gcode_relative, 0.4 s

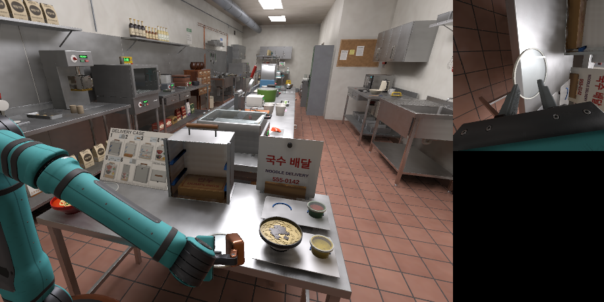R 147 -552 60, 74 -9 -67, 67 2 74, 36. Base. Camera -412 -630 634, 93 5 -36, 6 -100 1

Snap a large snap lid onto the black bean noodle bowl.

G91 G1 X-10.5 Y2.4 Z-7.0 A0.4 B-15.9 C-3.5 S36.4
